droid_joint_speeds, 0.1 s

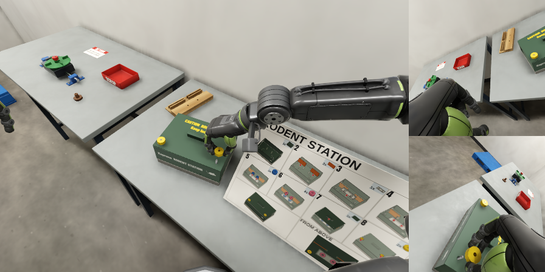R joints 98 54 -111 120 76 -39 16, 428 -124 165, 0 0 -100, 58 82 0, 19, tips 15 28 124, 25 62 126, 6 61 125, -10 43 56, -22 42 51. L joints 111 82 -90 117 91 -71 17, 433 331 334, 0 1 -100, -94 34 0, 11, tips 15 -29 124, 15 -65 126, 6 -44 74, -10 -40 66, -21 -39 59. Torso joints 463. Base. Camera 99 -14 628, 64 -13 -76, -20 -98 0

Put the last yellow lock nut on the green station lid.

[-0.24, -0.05, -0.04, -0.07, -0.30, 0.13, 0.12, 0.96, 0.000, 0.000, 0.000, 0.000, 0.000, 0.000, 0.000, 0.000, 0.000, 0.000, 0.000, 0.000, 0.000, 0.000, 0.000, 0.00, 0.00, 0.00, 0.00, 0.00, 0.00, 0.00, 0.89, 0.000, 0.000, 0.000, 0.000, 0.000, 0.000, 0.000, 0.000, 0.000, 0.000, 0.000, 0.000, 0.000, 0.000, 0.000, 0.000, 0.000, 0.000, 0.00]
